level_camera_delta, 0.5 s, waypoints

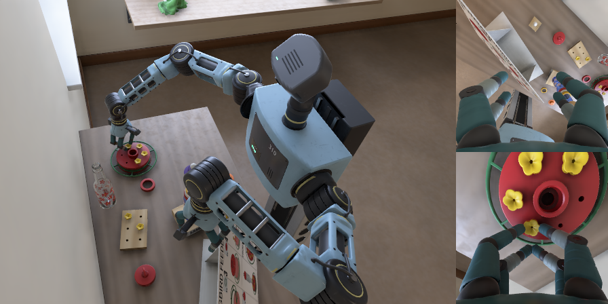R -323 1116 925, 0 100 -1, -42 0 -91, 18, tips 18 -17 131, 19 17 131, -19 5 127, -19 -6 127. L 13 754 369, 0 100 0, -81 0 58, 72, tips 19 44 131, 19 -44 131, -19 -44 131, -19 44 131. Base. Camera 1162, 8 77 63, 99 -10 0

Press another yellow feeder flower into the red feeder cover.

R500497500500500500522t500488501i500512501m500517503r500484503 L498500501500500500499t500500500i500500500m500500500r500500500 B500500500
